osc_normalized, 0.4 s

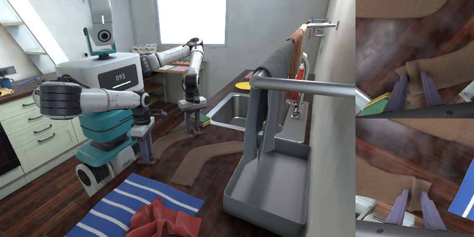R 302 -63 925, 0 0 -100, 32 -95 0, 31. L 356 224 924, 0 0 -100, -60 -80 0, 31. Base. Camera 823 -566 1444, -52 73 -44, 83 55 -6

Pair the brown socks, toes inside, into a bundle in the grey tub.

[0.000, -0.003, 0.000, 0.001, -0.003, 0.000, 0.60, -0.002, 0.002, 0.000, -0.001, -0.004, -0.003, 0.60, 0.000, 0.000, 0.000]
